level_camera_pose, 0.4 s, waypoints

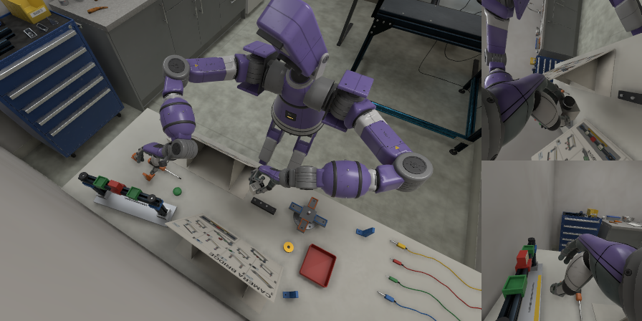R -363 809 466, -48 84 -24, -71 -21 67, 54, tips 15 12 124, 24 81 125, 6 81 125, -10 40 66. L 64 828 385, -57 77 -29, 45 1 -89, 24, tips 15 -28 124, 23 -67 125, 6 -67 125, -10 -43 56. Base. Camera 1063, 1 85 52, 100 -1 0
R409702366452584476429479567054t500500500i500500500m500500500r500500500 L516707346443577471545501411024t500500500i500500500m500500500r500500500 B500500500

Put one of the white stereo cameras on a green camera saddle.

Rt500499500r500500499 L504700335464577447583500444009t502475491i499514496m499513495
